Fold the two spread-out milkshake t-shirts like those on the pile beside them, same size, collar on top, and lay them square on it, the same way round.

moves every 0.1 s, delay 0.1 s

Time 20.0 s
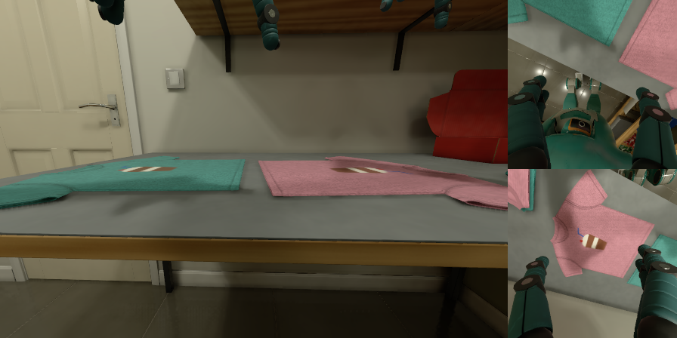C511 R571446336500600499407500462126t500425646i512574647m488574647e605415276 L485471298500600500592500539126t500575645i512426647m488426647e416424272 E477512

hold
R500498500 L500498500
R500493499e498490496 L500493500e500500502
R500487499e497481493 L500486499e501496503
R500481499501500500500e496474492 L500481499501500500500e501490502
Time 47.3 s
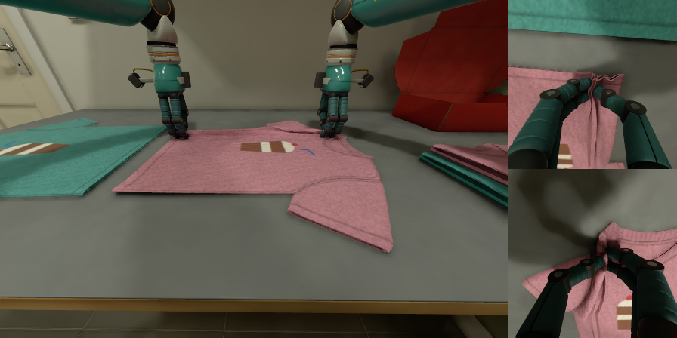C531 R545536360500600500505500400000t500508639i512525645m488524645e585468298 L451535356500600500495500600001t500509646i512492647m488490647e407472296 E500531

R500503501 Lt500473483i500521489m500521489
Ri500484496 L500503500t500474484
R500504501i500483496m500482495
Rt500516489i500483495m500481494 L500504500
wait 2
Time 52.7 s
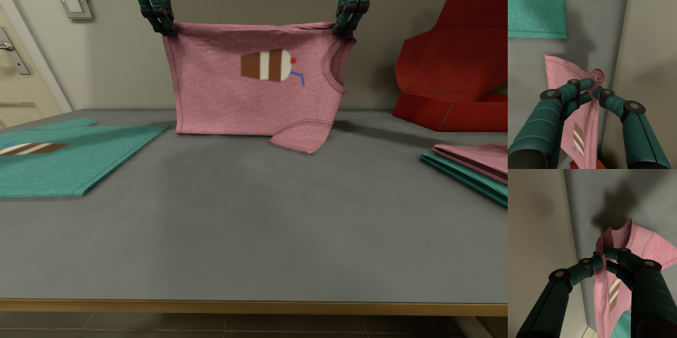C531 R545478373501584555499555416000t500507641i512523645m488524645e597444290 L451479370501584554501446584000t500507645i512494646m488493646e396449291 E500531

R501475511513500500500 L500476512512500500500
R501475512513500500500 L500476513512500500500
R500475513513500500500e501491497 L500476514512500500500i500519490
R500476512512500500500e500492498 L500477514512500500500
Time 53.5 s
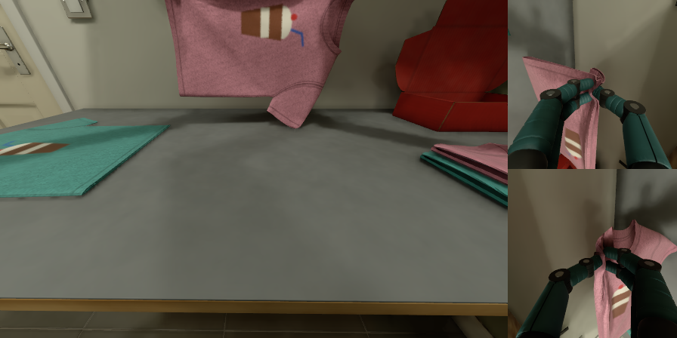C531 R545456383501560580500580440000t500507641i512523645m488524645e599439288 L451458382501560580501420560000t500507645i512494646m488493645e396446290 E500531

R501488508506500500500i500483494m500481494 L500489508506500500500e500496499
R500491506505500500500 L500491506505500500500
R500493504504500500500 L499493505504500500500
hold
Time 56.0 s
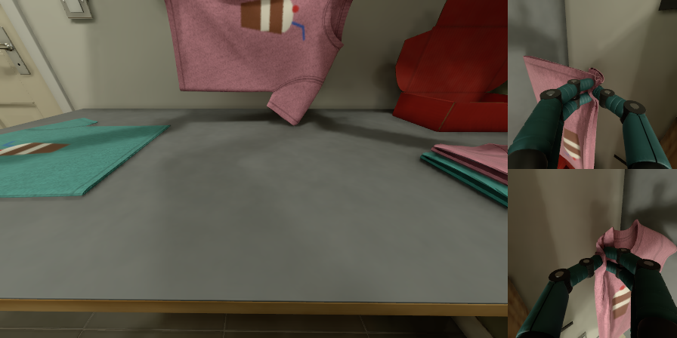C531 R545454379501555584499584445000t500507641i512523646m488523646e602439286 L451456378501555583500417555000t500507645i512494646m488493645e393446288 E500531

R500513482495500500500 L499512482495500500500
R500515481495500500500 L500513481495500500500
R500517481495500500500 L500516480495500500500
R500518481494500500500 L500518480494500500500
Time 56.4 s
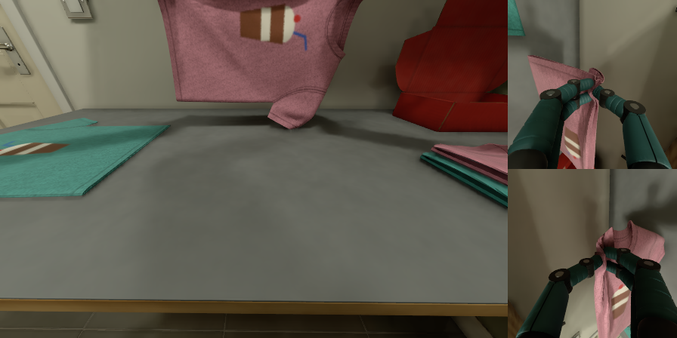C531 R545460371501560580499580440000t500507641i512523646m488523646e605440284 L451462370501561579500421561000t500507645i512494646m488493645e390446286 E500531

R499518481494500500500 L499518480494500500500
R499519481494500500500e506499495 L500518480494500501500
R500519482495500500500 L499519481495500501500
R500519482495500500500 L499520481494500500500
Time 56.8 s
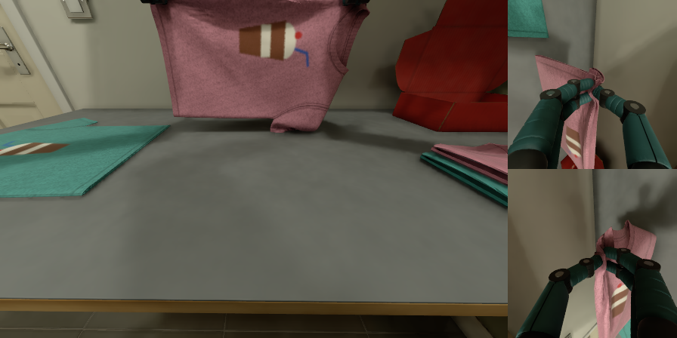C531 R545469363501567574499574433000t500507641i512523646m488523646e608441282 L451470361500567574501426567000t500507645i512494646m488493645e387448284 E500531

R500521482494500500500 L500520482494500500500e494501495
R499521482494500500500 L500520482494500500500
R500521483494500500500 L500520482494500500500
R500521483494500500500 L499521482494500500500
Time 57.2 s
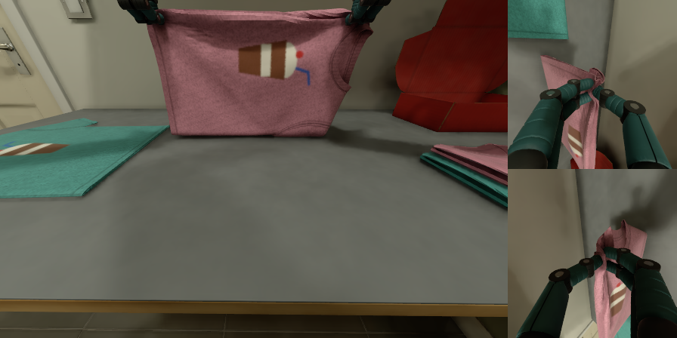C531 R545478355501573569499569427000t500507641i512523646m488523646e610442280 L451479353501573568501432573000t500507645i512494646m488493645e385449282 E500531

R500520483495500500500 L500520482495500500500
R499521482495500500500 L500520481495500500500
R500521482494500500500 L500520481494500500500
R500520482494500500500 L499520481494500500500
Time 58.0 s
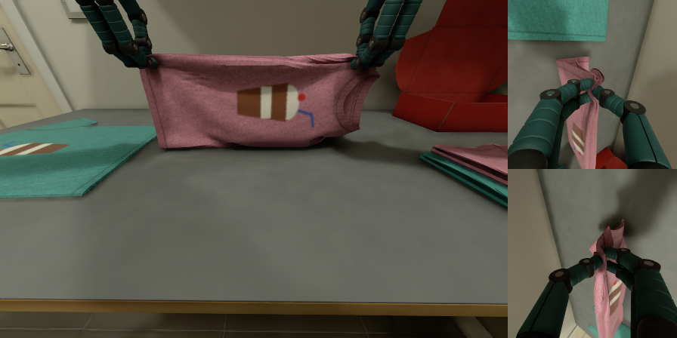C531 R544496339501583556499556417000t500507641i512523646m488523646e613447278 L451497337501583556501444583000t500507645i512494646m488493645e381454279 E500531

R500520483493500500500e502502498 L500520482493500500500e497502498
R499521482493500500500 L500520482493500500500
R499520482494500501500 L500519482493500500500
R500521482493500500500 L499519482493500501500
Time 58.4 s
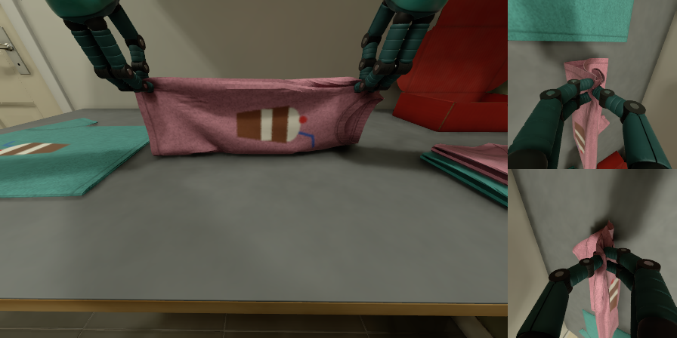C531 R544504331501588547499547412000t500507641i512523646m488523646e614449278 L451505328501588547501453588000t500507645i512494646m488493645e380455278 E500531

R500521483493500500500 L499519482493500500500
R499521482493500500500 L500519482494500500500
R499520482494500500500 L500519482494500500500
R500519482494500500500 L500519481493500500500
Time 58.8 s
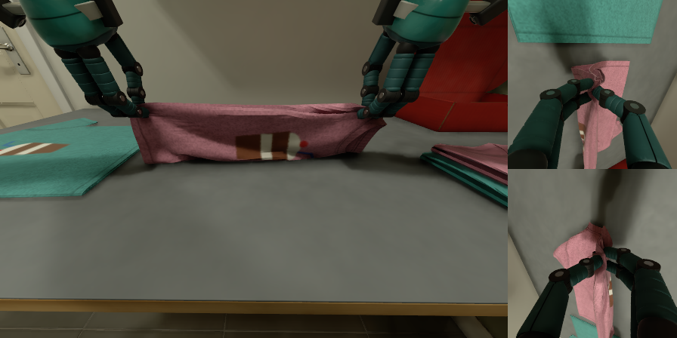C531 R544513323501592538499538408000t500507641i512523646m488523646e615452278 L451514320500592539501461592000t500507645i512494646m488493646e379458277 E500531

R500519482493500500500 L500519481493500500500
R500519482493500500500 L500518480493500500500
R500518481494500500500 L500517480494500500500
R500517481494500500500e500503500 L500515481494500500500
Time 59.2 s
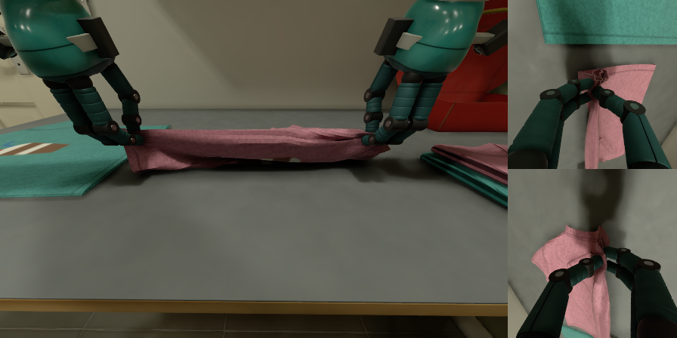C531 R544522315501596529499530404000t500507641i512523646m488523646e615456278 L451522312500596529501471596000t500507645i512494646m488493646e378461276 E500531

R500515482494500500500 L500514482494500500500
R500512484495500500500 L499513483495500500500
R499511484497500501500 L499511484496500500500e499502498
R499510485497500501500 L500509485497500500500e499500499
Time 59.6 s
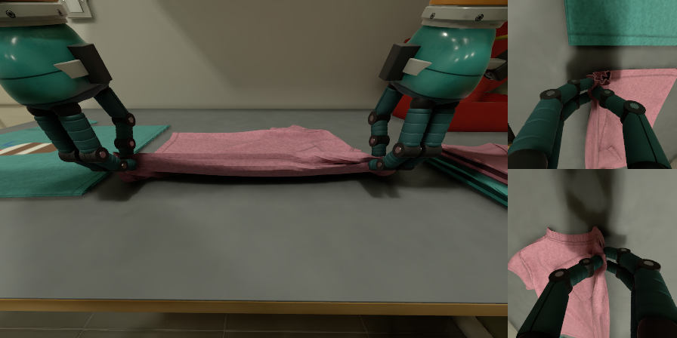C531 R544528307501598522499522402000t500507641i512523646m488523646e616457278 L450528304500598522501478598000t500507645i512493646m488493646e378464276 E500531

R500509487497500500500 L500507487498500500500
R500507489 L500506489498500500500
R500505491498500500500 L500505491498500500500
R500505492 L500504492
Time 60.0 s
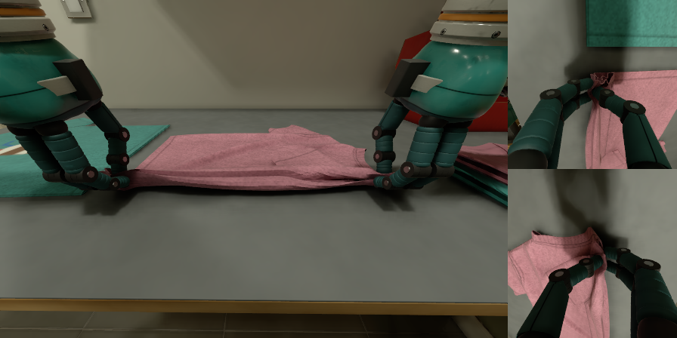C531 R544531301500598519498519402000t500507641i512523646m488523646e616459277 L450531298500598519501481598000t500507645i512493646m488493646e377465275 E500531

R500504494 L500503494499500500500
R500502497499500500500
L500501499
hold
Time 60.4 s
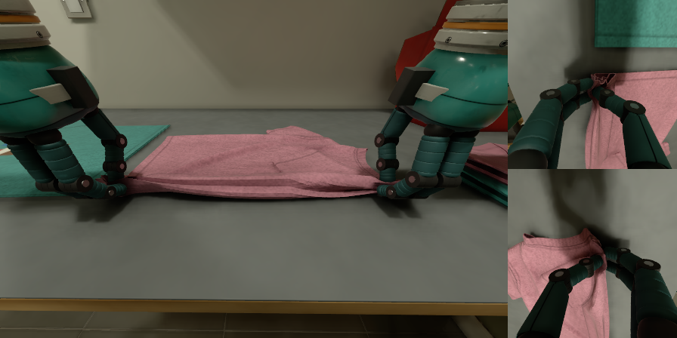C531 R544533299500599517498517401000t500507641i512523646m488523646e616460277 L450532296500598517501483598000t500507645i512493646m488493646e377466275 E500531

hold
Rt500516489 Lt500475485m500519491
Rt500504495i500489496m500487496 Lt500486491i500509495m500509495
Rt500480503i500499499m500498499 Lt500507499i500491500m500491500
Rt500466504i500507501m500506501 Lt500523501i500478501m500479501
Rt500467504i500510501m500510501 Lt500525501i500476501m500476501
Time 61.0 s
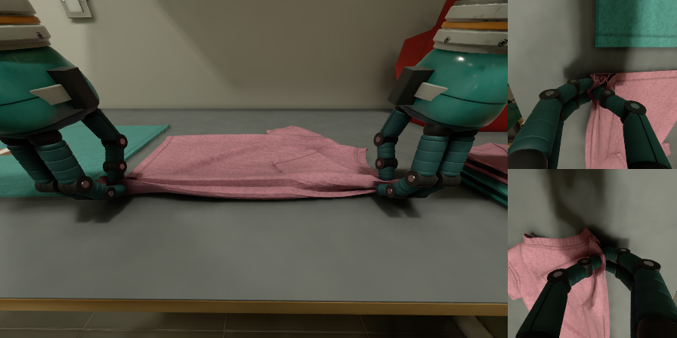C531 R544532299500599517498517401001t500503641i512521645m488521645e616460277 L450532296500598517501483598000t500508644i512492646m488491645e377466275 E500531

Rt500475502i500509502 Lt500521501i500481501
Rt500488501m500504501 Lt500508500i500492500m500492500
Rt500496500
hold
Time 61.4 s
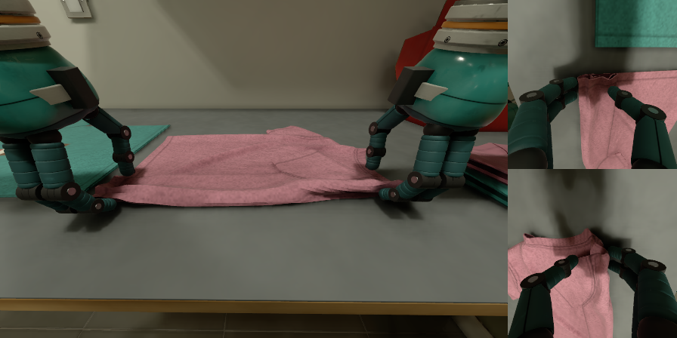C531 R544532299500599517498517401044t500469646i512530647m488530646e616460277 L450532296500598517501483598046t500532645i512469647m488469647e377466275 E500531

Lt500499500
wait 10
R500494499 L500495500
R500488498 L500488499499500500500
R500480498499500500500 L500481499498500500500
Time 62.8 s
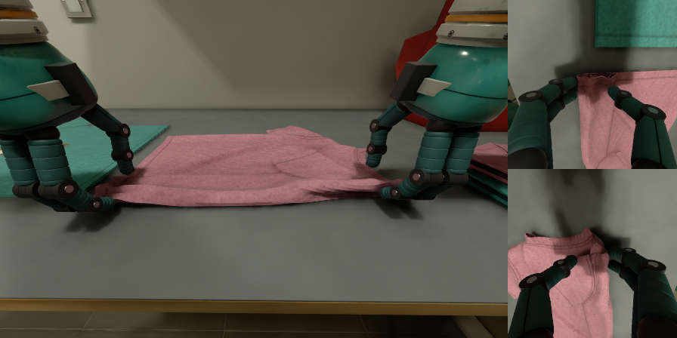C531 R544531299500599517498517401045t500469645i512531647m488530647e616460277 L450530296500599517501483599045t500532645i512469647m488469647e377465275 E500531

R500476499498500500500 L499477500498500501500
R499474500497499500500 L499475501497500501500
R499475501497499500500 L500476502497500500500
R498477505497500500500 L501478506497500500500
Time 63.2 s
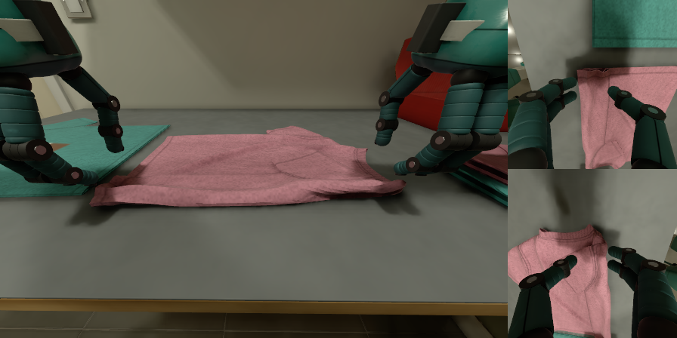C531 R544521299500599514499514401045t500469645i512531647m488530647e617455276 L450521296500599513501487599045t500532645i512469647m488469647e377460275 E500531

R495478510497501500500e494488505 L500479510496500500500
R493480515496500500500e489490509 L500480515496500500500
R491481518496500500500e488493511 L500481520497500500500
R489482523497500500500e486494513 L501483525497500500500
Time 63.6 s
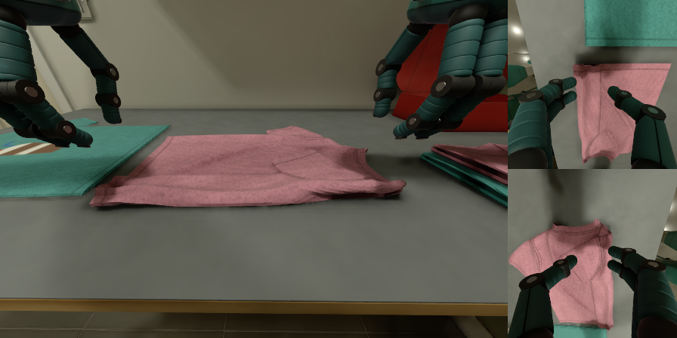C531 R542512303500600509499509400045t500469645i512531647m488530647e614450278 L450512301500600508501492600045t500532645i512469647m488469647e378456276 E500531

R488483527497500500500 L501484529497500500500
R486486532497500500500 L500486533497500500500
R484488534497500500500 L501488536497500500500
R484491535497500500500 L501491536497500500500
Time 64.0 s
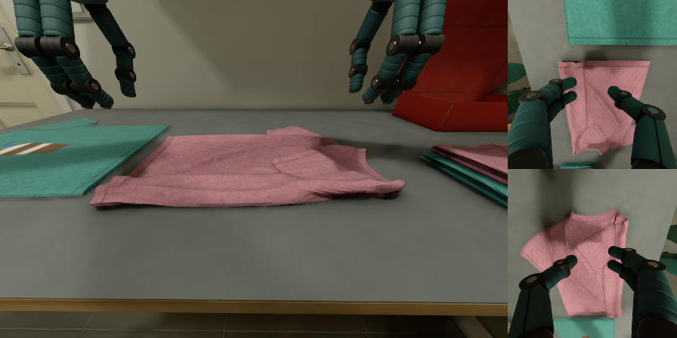C531 R536505316500600504499504400045t500469645i512531647m488530647e607448285 L451505314500600503501497600045t500532645i512469647m488469647e382454280 E500531

R485494534498500500500 L500493535498500500500e514497512
R488496528499500500500 L500496528499500500500
R492497519499500500500 L500497520
R496499509 L500499510
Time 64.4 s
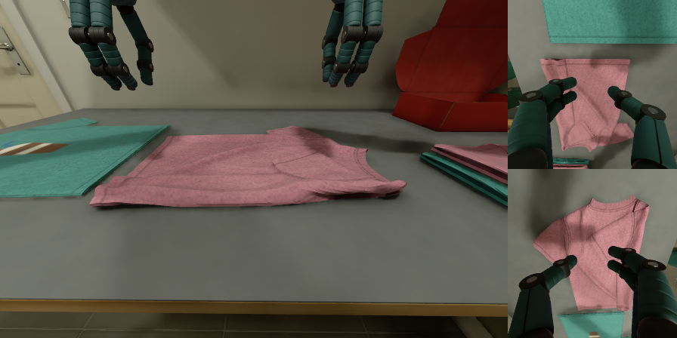C531 R530502329500600500499500400045t500469645i512531647m488530647e596449292 L451503327500600500501500600045t500532645i512469647m488469647e389454286 E500531

R499500503 L500500503500500500500
hold
L500500500
R500500501 L500500501t500496500i500504500m500504500
R499501507 L500501504t500496499i500503499m500503499
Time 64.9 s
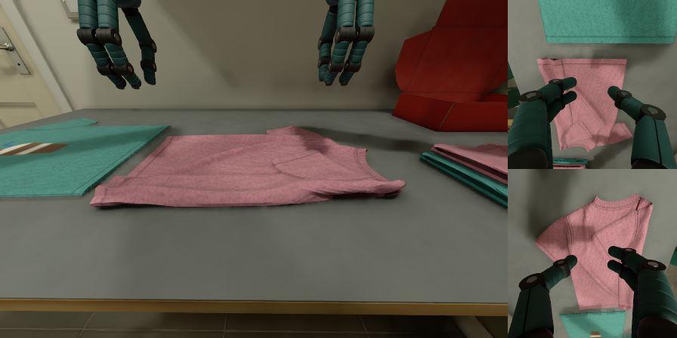C531 R529502330500600500499500400045t500469645i512531647m488530647e594449293 L451502329500600499501501600045t500532645i512469647m488469647e390454287 E500531

R498502515 L500502509t500488497i500509498m500509498
R497504525 L499504515t500498500i500502500m500502500
R496506533 L499507519t500491498i500507499m500507499
R495510536500499501500 L499510520t500504502i500499501m500499501
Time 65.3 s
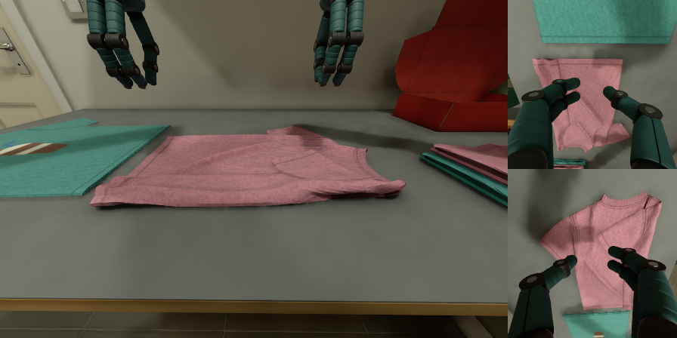C531 R529503335500600500499500400045t500469645i512531647m488530647e591450295 L451503332500600500501500600033t500524644i512475646m488474645e392455288 E500531

R496512537 L499512521
R496515534 L499514520501499500500i500497501
R496516531 L499516518
R497518526 L499518515
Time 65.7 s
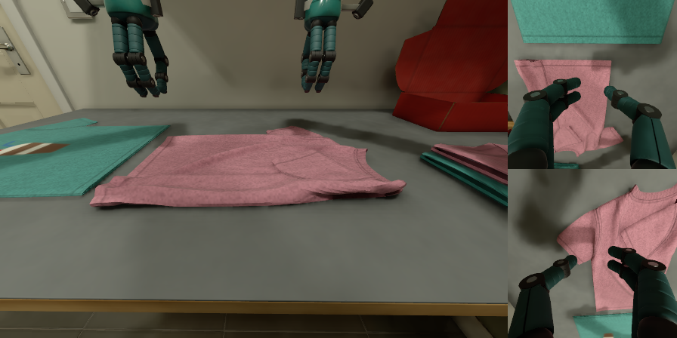C531 R527508352499600500500500400045t500469645i512531647m488530647e580453299 L450508341500600499500501600034t500527646i512475646m488475646e396458291 E500531

R497519522 L499519512
R498521517501499500500 L499520510
R499522513 L500521508
R499523508 L500522504
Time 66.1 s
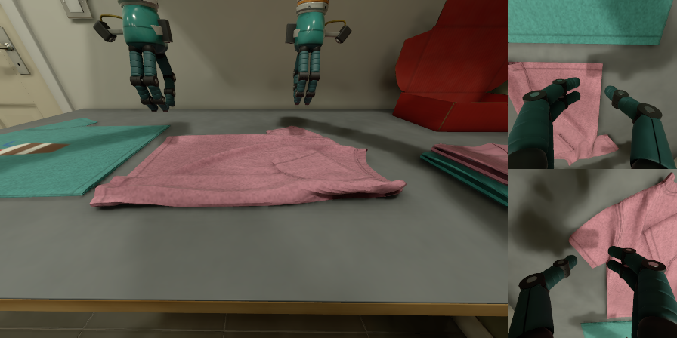C531 R526516362500600500500500400045t500469645i512531647m488530647e571458302 L450516347500600500500500600036t500527646i512474647m488475646e399462293 E500531

R499524504 L500523502501499500500
R500525501 L500524501
R501525500 L500524500
R500521500 L501520500
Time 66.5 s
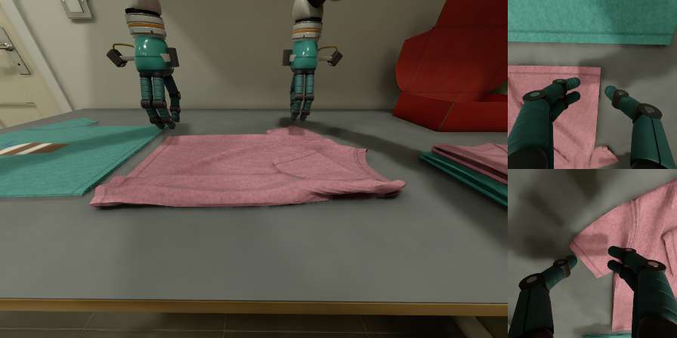C531 R525527364500600500501500400045t500469645i512531647m488530647e568463302 L449526349500600501499499600036t500527646i512474647m488475646e399466293 E500531

R499515500 L500514500
R499507500 L500507500
R500503500
hold
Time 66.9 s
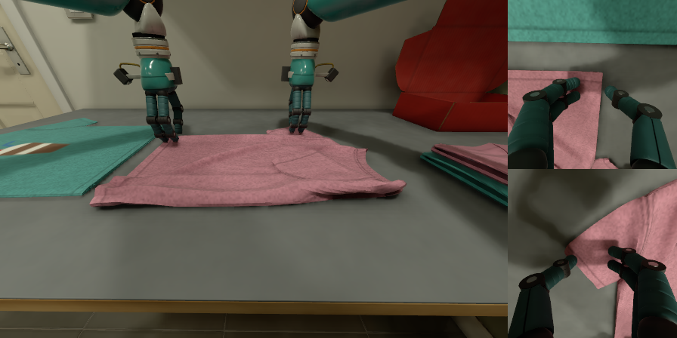C531 R525533364500600500501500400045t500469645i512531647m488530647e567467302 L450533348500600501499499600036t500527646i512474647m488475646e400469293 E500531

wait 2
R500501500 L500501500
R501503500 L500503500
R501504500 L500504500
R500503500 L500503500
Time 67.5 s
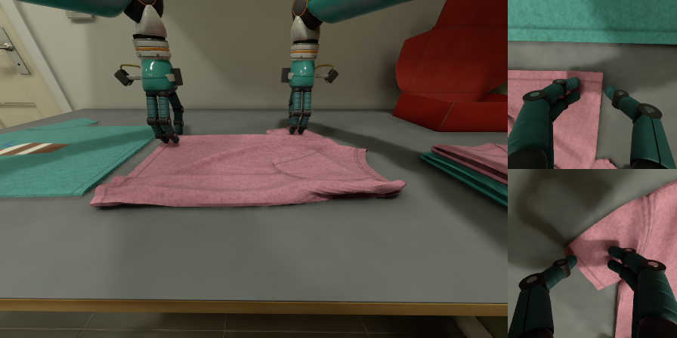C531 R525534364500600501501501400045t500469645i512531647m488530647e567467302 L450534348500600501499499600036t500527646i512474647m488475646e400470293 E500531

R499503500 L500503500
R500503500 L500504500
R500503500 L500504500
R500504500 L500504500
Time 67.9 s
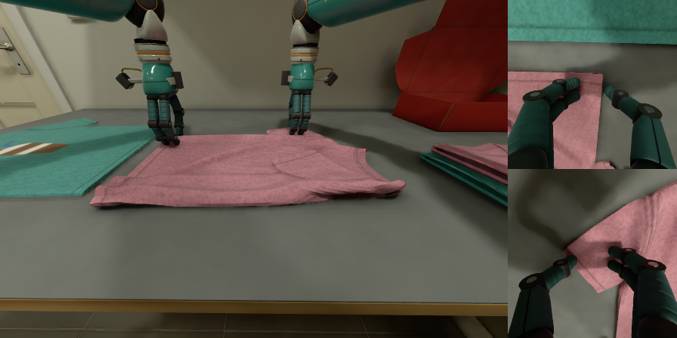C531 R525535364500600501501501400045t500469645i512531647m488530647e567468302 L450535349500600501499499600036t500527646i512474647m488475646e400470293 E500531

hold
Rm500501500
Lm500499501
Li500499501
Rm500501500 Lm500498501
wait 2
L500503500
Li500498501
hold
Rm500502500 Lm500497501
Rt500499500
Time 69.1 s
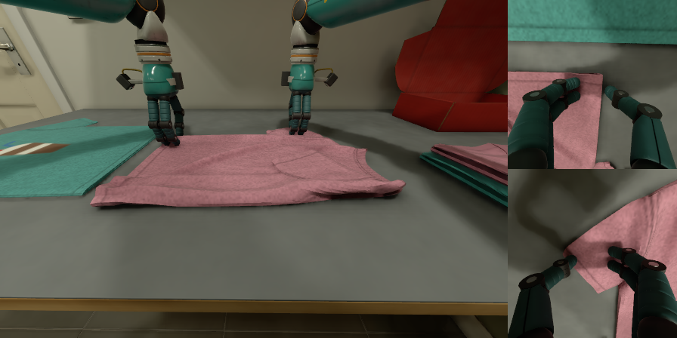C531 R525536364500600500501500400045t500469645i512530646m488530646e567468302 L450535349500600500499500600036t500527646i512474646m488475646e400471293 E500531

R500504500t500504500i500496500m500497500 Lt500495500i500503501m500503501
Rt500505500i500495500m500496500 L500503499i500504500m500504500
R500503499m500496500 L500503498t500494500i500505500m500505500
R500504499t500505500m500496500 Lt500494500i500505500m500506500
R500504499t500505500i500495500m500496500 L500503499t500494500i500505500
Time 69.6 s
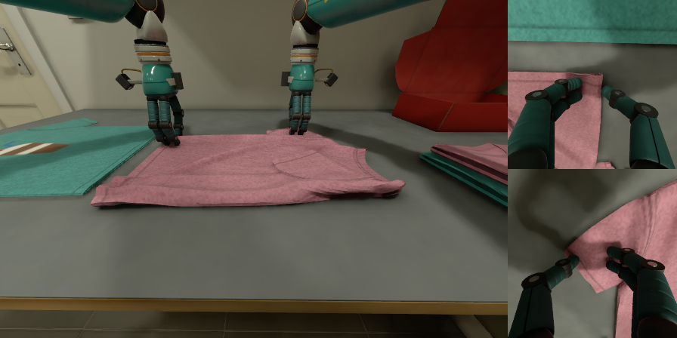C531 R525536364500600500501500400038t500472645i512528646m488527646e567468302 L450535348500600500500500600027t500522646i512477646m488478647e400471293 E500531

Rt500505500m500496500 L499503499t500494500i500505500m500505500
R500504499t500505500m500496500 L499504499t500494500i500505500m500506500
R500503499t500505500i500495500m500496500 L500503499t500494500i500505500
R500504499t500505500m500496500 Lt500494500i500505500m500505500
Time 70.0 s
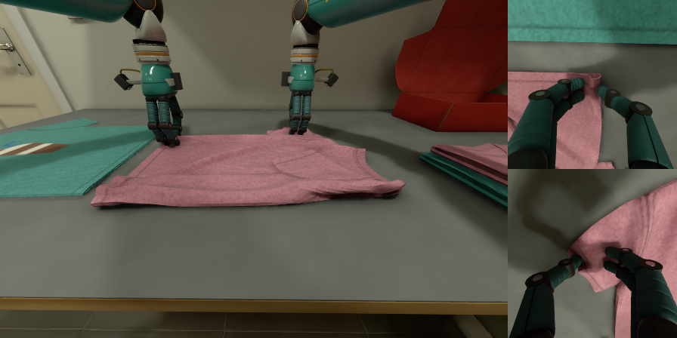C531 R525536363500600501501501400032t500476645i512526646m488524646e568468302 L450535347500600500499500600017t500516646i512481647m488481647e399471293 E500531

R500504499t500505500i500496500m500496500 L499503500t500494500i500505500m500506500
R500504499t500505500i500495500m500496500 L499503499t500494500i500505500m500506500
R500504499t500505500m500496500 Lt500494500i500505500m500506500
R500504498t500506500i500495500m500496500 L499504500t500494500i500505500m500506500
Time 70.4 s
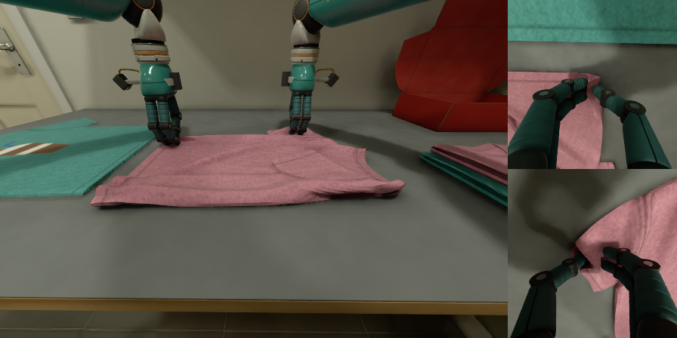C531 R525536363500600501501501400023t500481646i512523646m488520646e569468302 L450535346500600500500500600005t500508646i512486647m488486647e398471293 E500531

Rt500506500i500495500m500496500 L499503500t500494500i500506500m500506500
R500504498t500506499i500495500m500496500 Li500506500m500502500
Rt500506499i500495500m500495500 Li500506499
R500505498t500506500i500495500m500495500 Lt500493497i500506498m500507498
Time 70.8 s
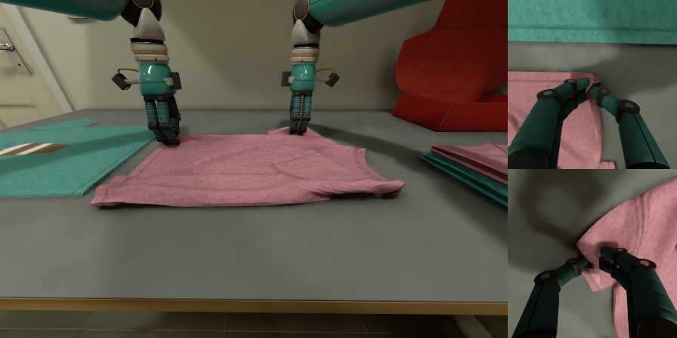C531 R525536362499600501501501400014t500487646i512519647m488516646e570468302 L450535346500600500500500600000t500503647i512488648m488488648e398470292 E500531

Ri500495500m500495500 Lt500483491i500514494m500515494
R500504500t500505500i500495500m500495500 Lt500475484i500521490m500522490
Rt500501500i500495500m500495500 Lt500473481i500523488m500523488
Ri500495500m500495500
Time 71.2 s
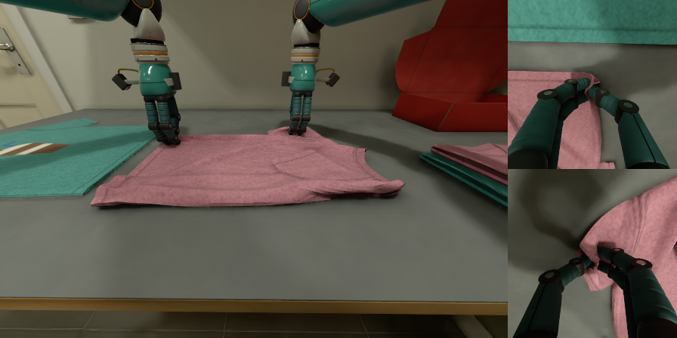C531 R525535361499600501501501400005t500491646i512515647m488512647e570468302 L450535346500600500499500600000t500502646i512489647m488490647e398471292 E500531

Ri500495500m500494500 Li500522489
Ri500494500m500494500
Ri500494499m500493499
Ri500494499m500493499
Ri500494499m500493499
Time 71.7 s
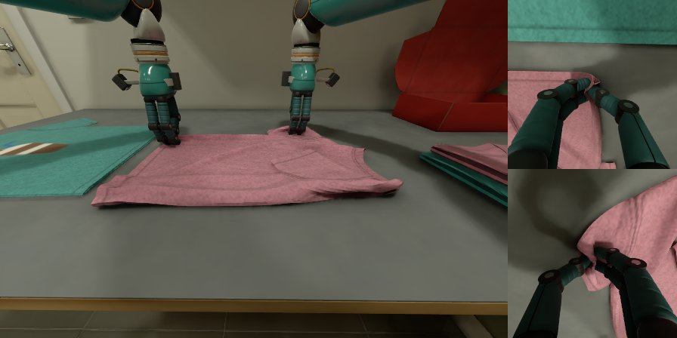C531 R525535361499600501501501400001t500490646i512510647m488507648e571468302 L450535346500600501499499600000t500501645i512490647m488490647e398471292 E500531

Ri500494500m500498499
Ri500494500
Rt500501499i500494499
Rt500507497i500494497m500494497
Rt500517492i500487494m500486494
Rt500526485i500480489m500479489
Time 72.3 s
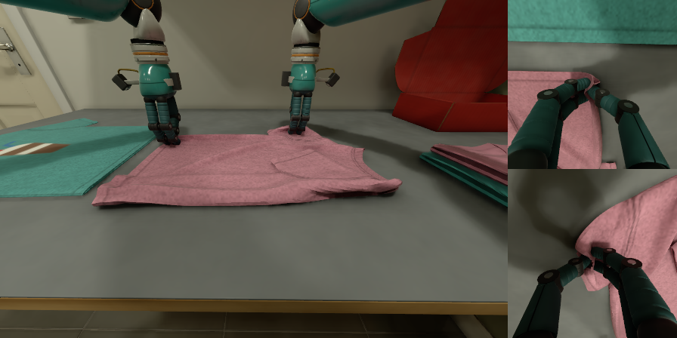C531 R525535361500600501501501400000t500490646i512506647m488505647e571468302 L450535346500600501499499600000t500501645i512490647m488490647e398471292 E500531

Rt500528483i500479488m500478488
Rm500478488
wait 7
R501501499 L500501501
R501498498500500500500 L500499501501500500500
R501494497501500500500 L500496500502500500500
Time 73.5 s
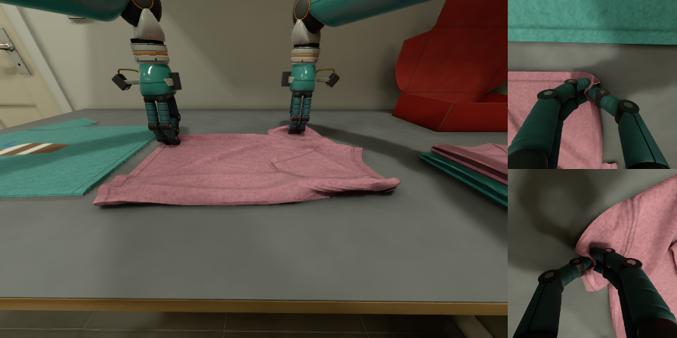C531 R525536361499600501501501400000t500491645i512504646m488505647e571468302 L450535346500600501499499600000t500501645i512490647m488490647e398471292 E500531

R500489496503500499500 L500493499503500500500
R500486494503500499500 L500490498504500500500
R500486492503500500500 L500490498504500500500
R500486490504500500500 L500492497504500500500
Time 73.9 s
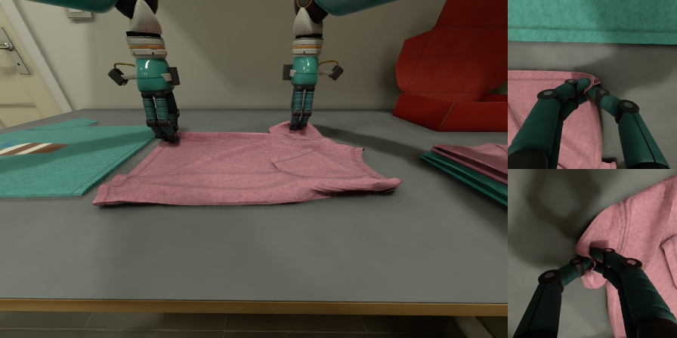C531 R525531359500600504501504400000t500491645i512504646m488504647e575465301 L450532345500600505499495600000t500501645i512490647m488490647e396469291 E500531

R500487488505500500500 L500494496504500500500
R500488485505500500500 L500495495505500500500
R501489483505500500500 L500497493505500500500
R501489482505500500500 L500498492505500500500
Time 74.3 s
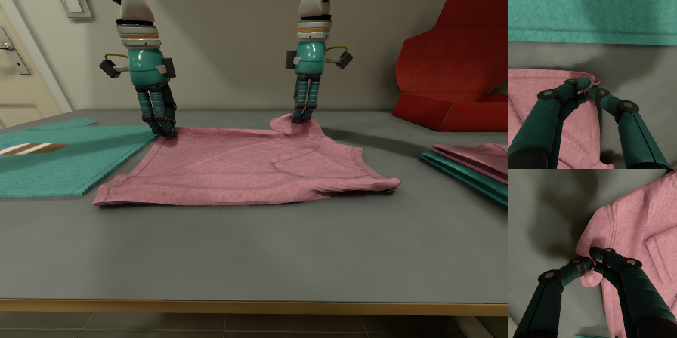C531 R525526354500599511501511401000t500491645i512504646m488504647e582462299 L450529344500599512499488599000t500501645i512490647m488490647e393467289 E500531

R500490480505500500500 L500498491506500500500
R500492479506500500500 L500498490506500500500
R500494478506500500500 L499499490505500500500
R500497479505500500500 L500500491505500500500
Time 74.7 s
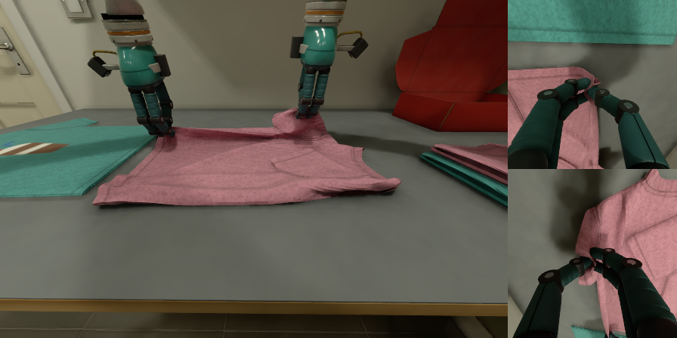C531 R526521346500598520501520402000t500491645i512504646m488504646e590459296 L450528340500598520500480598000t500501645i512490647m488490647e389466286 E500531

R500499480505500500500 L500500491505500500500
R500502480505500500500 L500501492505500500500
R500504480504500500500 L500502492505500500500
R501507480504500500500 L500503492505500500500
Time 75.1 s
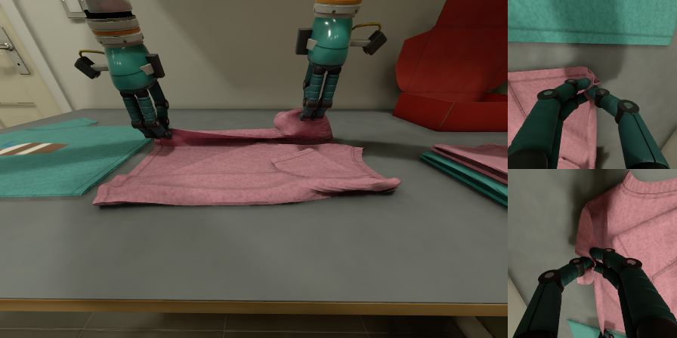C531 R526520337500596528501528404000t500491645i512504646m488504646e595458293 L450527337500596528500472596000t500501645i512490647m488490647e385466283 E500531

R501508480504500499500 L500504492505500500500
R500510480504500499500 L500504492504500500500
R500511481504500500500 L500505492504500500500
R501511482504500500500e503503498 L500505492504500500500
